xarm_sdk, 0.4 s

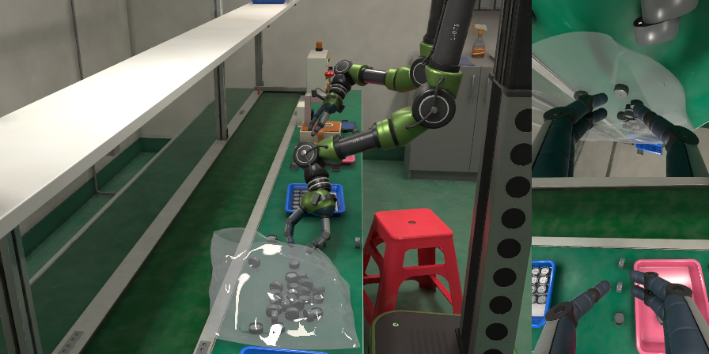R 468 -352 152, 52 7 -85, 14 -99 0, 26, tips 0 -22 145, 12 21 147, -12 21 147. L 441 338 52, 33 55 -77, -93 31 -17, 35, tips 0 26 146, 12 -26 147, -12 -25 147. Base. Camera 305 1668 749, 16 -92 -36, -99 -16 -2
right.set_servo_cartesian([468.3, -352.4, 151.8, -179.9, -31.7, 8.0])
right.set_gripper_position(174)
right.move_thumb(0.0, -22.1, 145.2)
right.move_index(11.5, 20.8, 146.6)
right.move_middle(-11.5, 20.8, 146.6)
left.set_servo_cartesian([441.0, 337.9, 52.2, -167.6, 38.3, -100.8])
left.set_gripper_position(234)
left.move_thumb(0.0, 26.3, 145.7)
left.move_index(11.5, -25.7, 146.6)
left.move_middle(-11.5, -25.2, 146.7)
base.move(0.0, 0.0, 0.0)

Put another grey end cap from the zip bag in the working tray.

right.set_servo_cartesian([468.3, -352.3, 151.8, -179.9, -31.6, 8.0])
right.set_gripper_position(178)
right.move_thumb(0.0, -22.4, 145.3)
right.move_index(11.5, 20.5, 146.2)
right.move_middle(-11.5, 20.5, 146.2)
left.set_servo_cartesian([451.6, 352.9, 29.7, -168.1, 37.3, -89.6])
left.set_gripper_position(222)
left.move_thumb(0.0, 26.1, 145.6)
left.move_index(11.5, -24.7, 146.7)
left.move_middle(-11.5, -25.0, 146.7)
